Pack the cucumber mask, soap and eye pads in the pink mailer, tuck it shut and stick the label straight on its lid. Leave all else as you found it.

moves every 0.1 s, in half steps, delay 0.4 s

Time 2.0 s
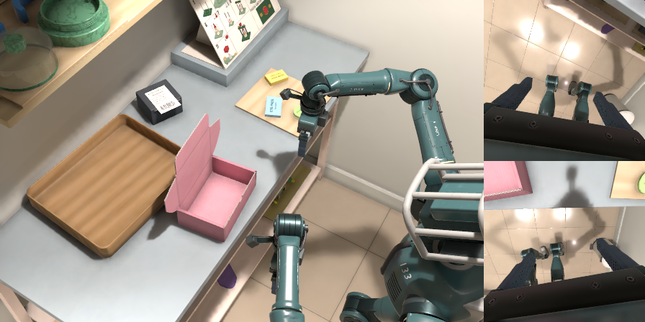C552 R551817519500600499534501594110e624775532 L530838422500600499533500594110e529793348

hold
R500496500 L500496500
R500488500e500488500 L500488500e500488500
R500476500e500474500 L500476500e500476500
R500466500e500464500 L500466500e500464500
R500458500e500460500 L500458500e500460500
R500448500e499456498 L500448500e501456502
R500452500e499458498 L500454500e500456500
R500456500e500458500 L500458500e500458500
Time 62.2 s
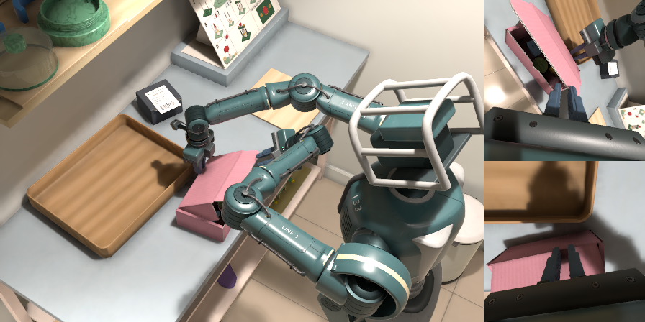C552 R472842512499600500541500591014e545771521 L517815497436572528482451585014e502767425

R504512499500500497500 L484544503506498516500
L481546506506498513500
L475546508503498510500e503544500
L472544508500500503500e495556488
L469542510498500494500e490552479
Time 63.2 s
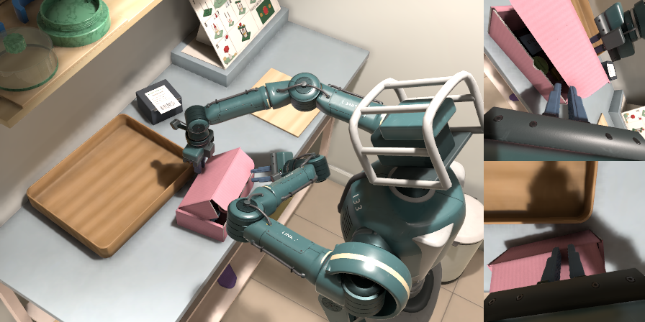C552 R472842512499600500542500591014e545770521 L513835499427560533490443581014e504782427

L493520501487500472500
R506514498 L500528497489498478500e498510494
L506532495493498485500e500510497
R504514499 L508532494495498491500
R504514499 L503522495
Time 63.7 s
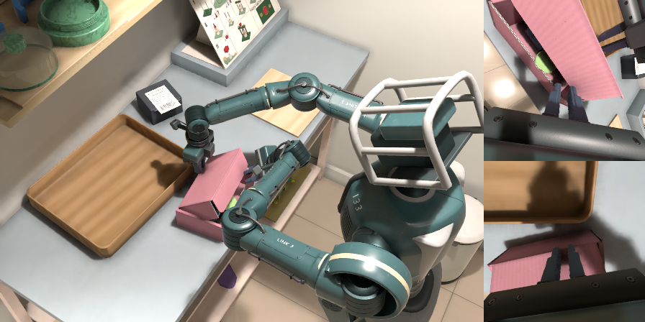C552 R472842512499600500542500591014e545770520 L509838501446580525477457588014e502785422

hold
L496502498500500500500
hold
L499500498
L509488492
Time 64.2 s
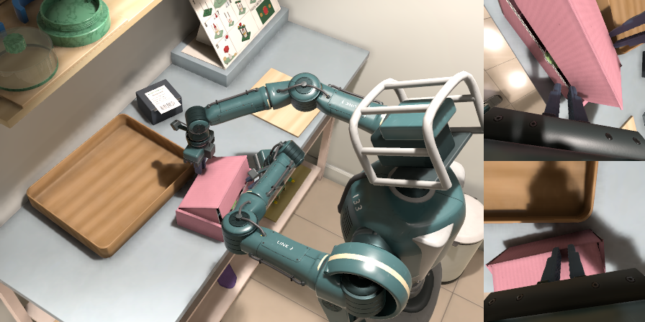C552 R472843512499600500542500591014e545771521 L511845500454587520472464589014e502788422

L520472486498502501500
L510444481496508508500
L495418478494514515500e484444493
L486408478493518516500
L483412480492520515500
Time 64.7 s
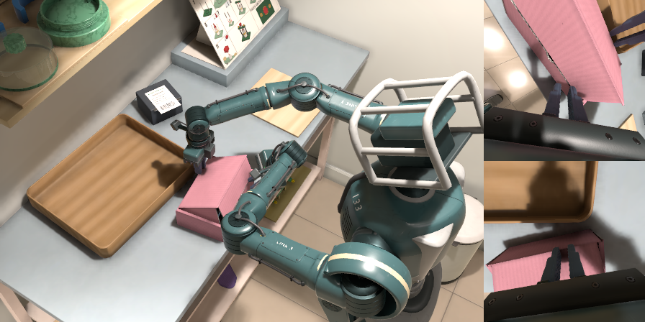C552 R472842512499600500542500591014e545770521 L514842498454587521474465590014e502787422

L461444488493514514500
L439482496495510510500
L426508502497506505500e484490472
L427518504498504504500
L442528502500504503500
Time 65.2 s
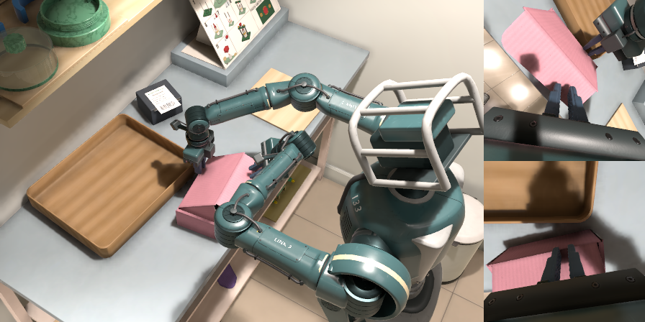C552 R472842512499600500542500591014e545771521 L511821493447581524492467594014e498775418

L457536499498504501500
L475548498
R511518491 L492558499
R509520489 L500558503
R511520488 L498552504e505522506
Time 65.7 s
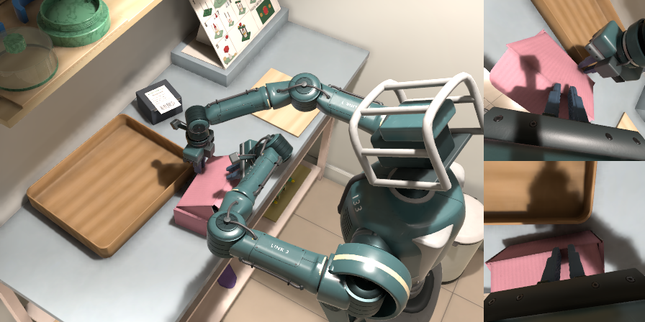C552 R471842513497600501542500591014e545771521 L495825492445580525499469595015e493774411

L495546504
R505514496 L503538500
L504520499501500502500
hold
hold
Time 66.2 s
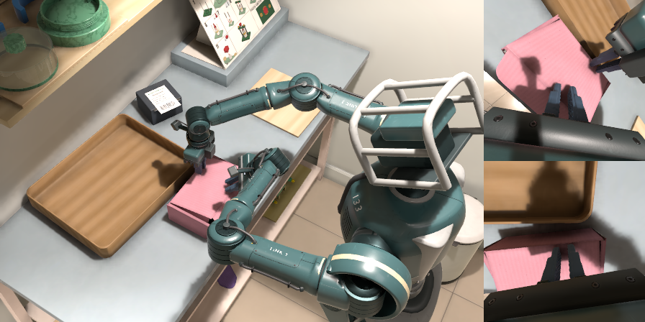C552 R472843512499600501542500591014e545771521 L495838491444579524499470595014e494779411

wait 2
L501502502
L500506500
L500506500
L500506500
L500508500
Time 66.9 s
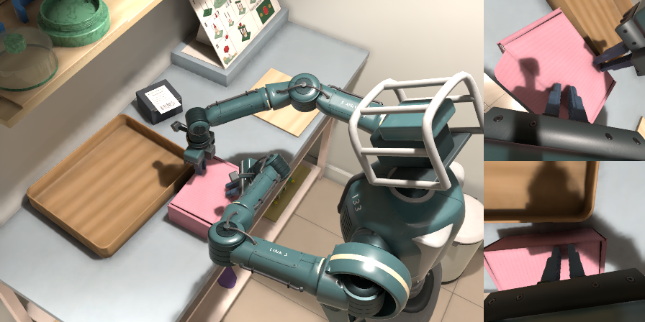C552 R472844512499600500542500591014e545771521 L495841491444579525499469595014e494782411

hold
L500508500
hold
L498508501
hold
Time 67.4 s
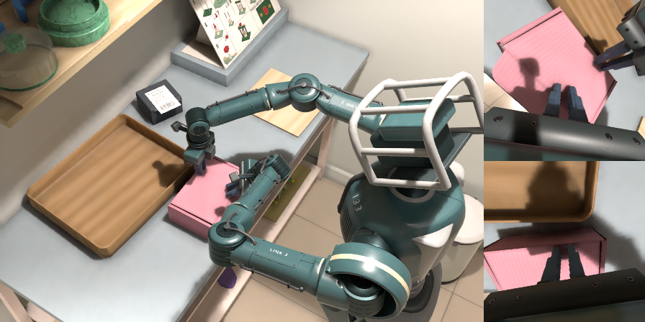C552 R472844512499600500541500591014e545771521 L496842491443579525499469595014e494783411

L500510500
hold
hold
hold
R503488500498492501503 L504488499506500498500
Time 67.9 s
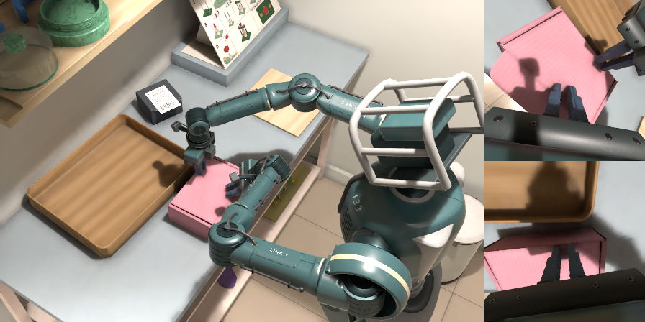C552 R472844512499600500542500591014e545771521 L496842491443579525499469595014e495783411

R503468500498484504503 L507468496512498495500
R504456505498476507500 L506448495516496494500
R512458508496466508503 L512444492516496494500
R519470513498460510500 L515446493520496493500e487482472
R523484517496458511507 L518452493526494494507e487488469
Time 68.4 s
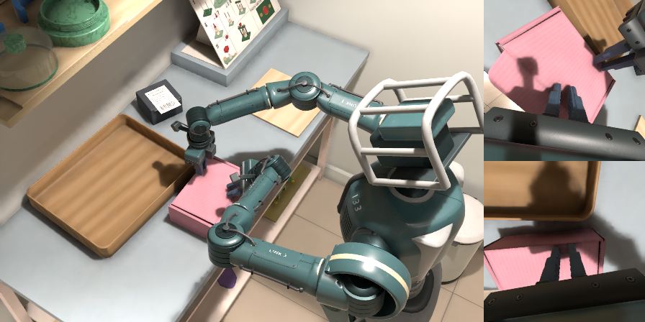C552 R473842512499600500538501593017e545771522 L496840491444578527498466594014e494783410

R527494516496456511500 L522464492529494491500e490502469
R528498518495456512504 L526480491531494490500e491516468
R528500518495456512500 L526490491532494491500e495522473
R528504518496456511505 L528498492532494491503e498534473
R530504517496454511500 L528506492532494491500e503556469
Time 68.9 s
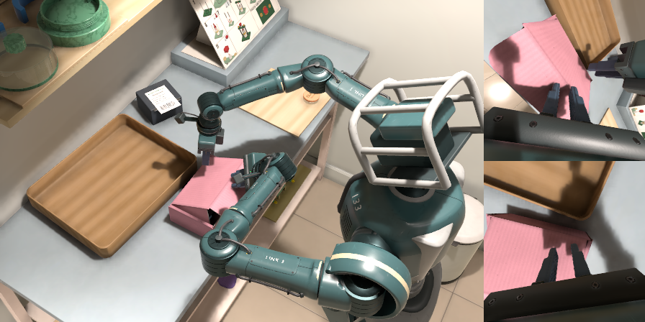C552 R477834515490599495503505600025e553765532 L500826489447575540491448585021e491779403

R531502518496454511504 L526508491532494491506e510572468
R531502518496456511500 L528510490532494491500e516578466
R530504517495456512506 L526512491532494491500e523582465
R529506515496456511500 L525518492533492490500e530586461
R527512511495458510500 L523528493533494490500e538586458
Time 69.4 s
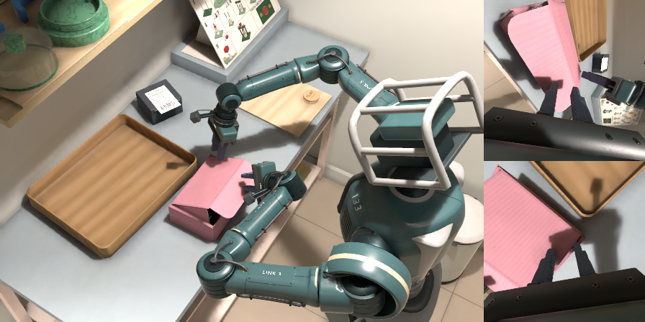C552 R485834520483597485460507591038e565766544 L508824486451564559481426565028e490788394

R521518503495462510500 L519540494532494491500e550590450
R516526497498466510500 L513548494528494492500e561590445
R509532489498472507500 L510548494523496493500e561576448
R504534486498478504500 L507542496520498496500e553556458
R502522490500488503500 L503526497512498498500e532530476
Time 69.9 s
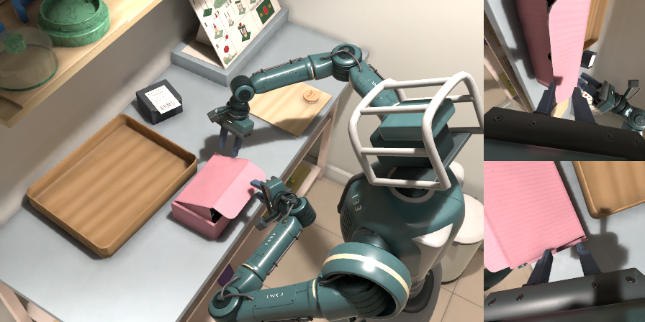C552 R494836524480594472424503565044e577771551 L515831484451546574468411534030e500816381

hold
R500502500
hold
R500502500 L500502503498502501500
R506500500500502500500 L509508516494506508500e510510512
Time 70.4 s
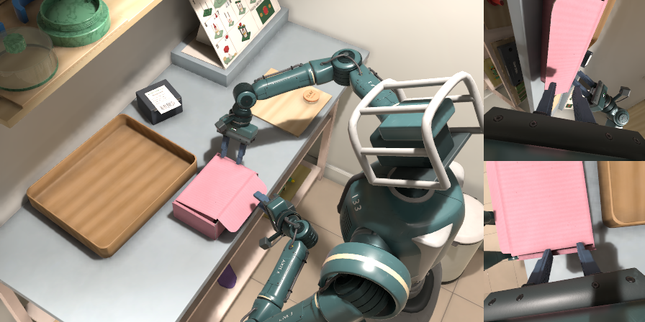C552 R495842522481593468414500551044e577775551 L516839483450537579464409520030e511828372

R510500499500504500500 L516516528490512516500e521520522
R513500500500504500500 L523522530490514519500e524522522
R513500500500504500500 L520528527490512516500e527522516
R511502501 L511532517493508511500e532524504
R508506501501502502500 L501532507e533524493
R504510499 L491524508500500500500e525516495
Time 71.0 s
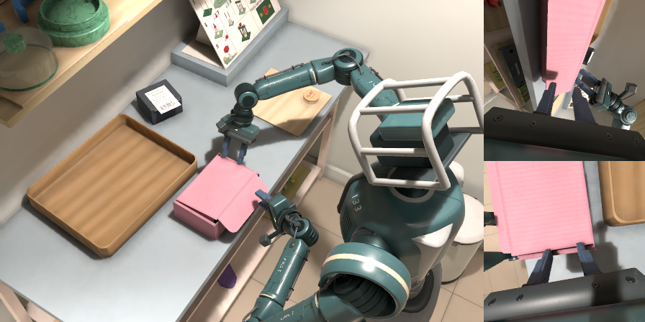C552 R496842522481593468415500552044e579775552 L518841486452537579471408526030e513830374

R502510499 L483512511e513508500
L486506509
L494502502
hold
hold
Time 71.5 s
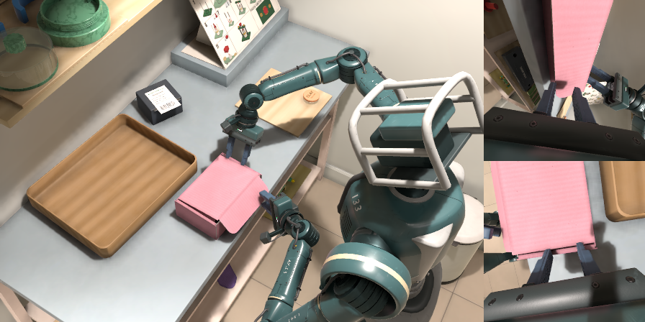C552 R499843522479593469416499554044e581775553 L520849490453537580481407532030e521836376

R500494500 L509494495500502500500
R503484500499502498500 L517490489500504500500
R510484499500504500500 L515496487500504500500
R514494498500508500500 L512504490500504500500
R514504498 L506510495500504500500
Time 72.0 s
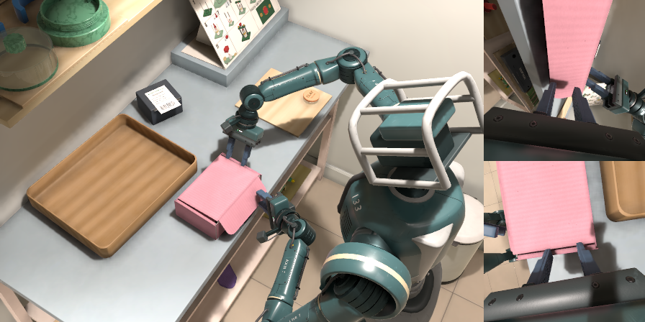C552 R499843522479593469416500554044e581775553 L518849491453537580481407531030e521837376

R510510499500504500500 L502512499500504500500e507504489
R503516500 L493510504e510506494
R500516500 L488508508e510506499
L491506508e507504502
Le501502502
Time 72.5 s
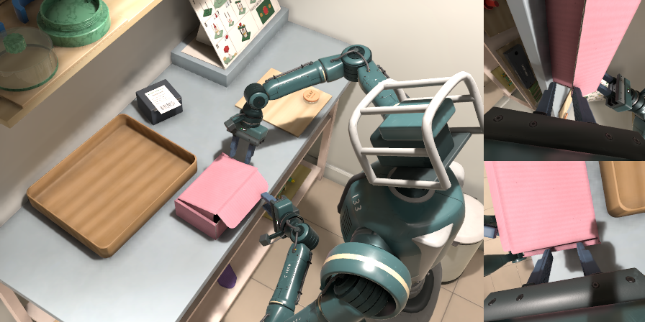C552 R502842521478593470419500558044e584774554 L521849489457537582482407532030e522837373

R500500500 L500498500
hold
hold
hold
R500506500
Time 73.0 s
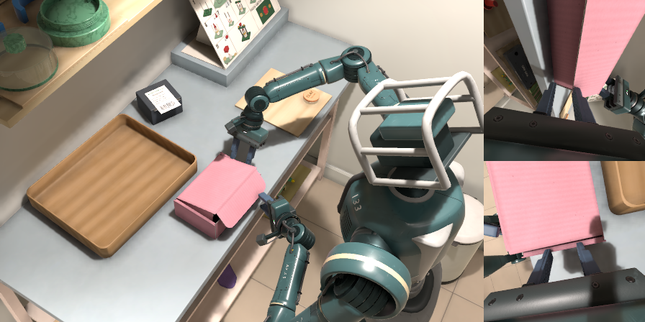C552 R502844521478593470419500559044e585775554 L520851490457537582482407532030e524838372

R500512500
R500516500
R501518502
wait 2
R501516502
L498502501
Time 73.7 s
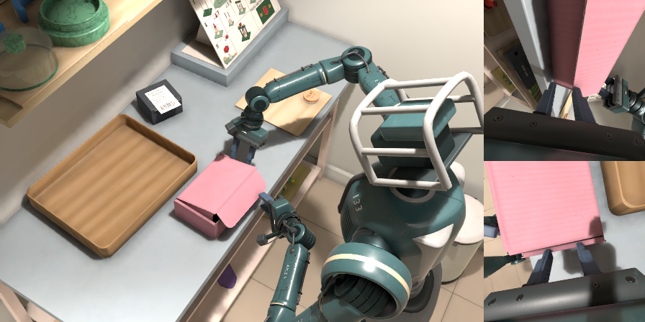C552 R502844521477592469419500559044e585775554 L520850490457537582483407532030e524838372

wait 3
L497484503504500505500
L496468501509498511500
L491470505508498512500
L485480510505498509500
L479492515
L475500516
L476496515
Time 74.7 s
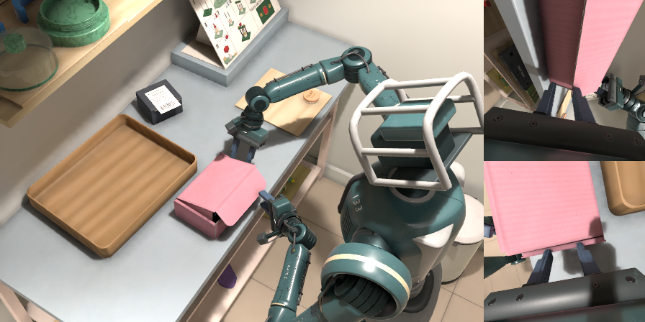C552 R502844521477592469419500559044e585775554 L519846490454531583487405528030e524838372

L480488514501500502500e483490511
L485480513
L486476512501500502503
L486474512503500503500
L483476511504500505500
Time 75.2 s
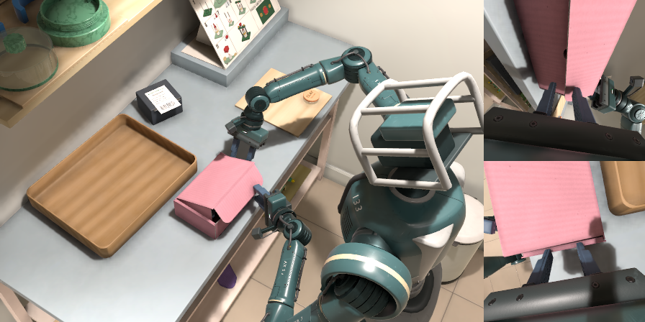C552 R502844521477592469419500559044e585775554 L514844493453528584490404527030e523838375

L480478514506500508500
L479482515506500510500
L479486515509500514500
L479492515509500514500e500500503
L486498509505500509500e497498503
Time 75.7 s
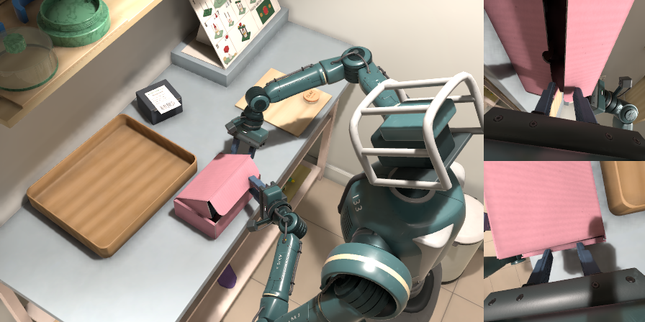C552 R502844521477592469419500559044e585775554 L511837496452524584493403524033e520835377

hold
R503518500 L497502503
hold
L497502503500500497500
L497506503492500488500
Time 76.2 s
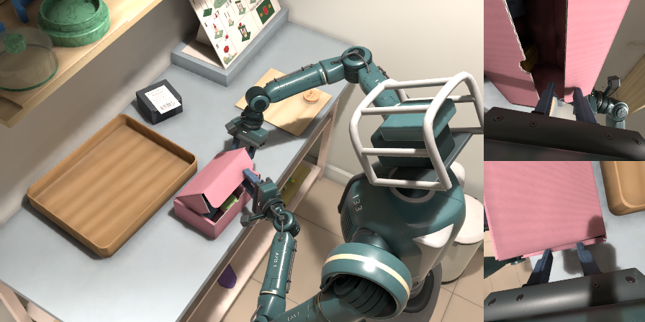C552 R502844521477592469419500559044e585775554 L506833499450513586504402517033e519835378

L497512503485500479500
L498512501482498476500
L499512498480498473500e473478518
L499510498478500471500e469472519
L497508497478500471500e473474518
L500508497480498470500e477478519
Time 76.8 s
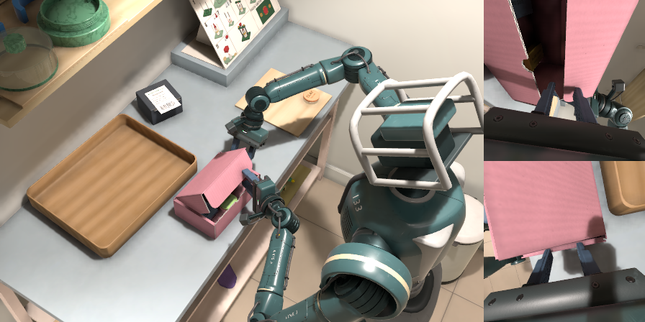C552 R502844521477592469419499559044e585775554 L506834499452523585494403523033e517834379

L503508497481498471500
L505510496480500473500
L506512495478500471500
L508518494478500471500
L508524494478500471500e490486516
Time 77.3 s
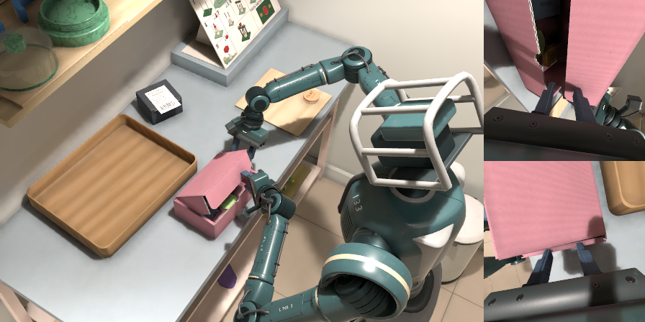C552 R502844521477592469419499559044e585775554 L507836498461549578470413540033e511828384

L509526492481500474500e493490514
L511528491485498479500e499498508
L509528492489498483500
L508524494491500489500
L505516496495500494500
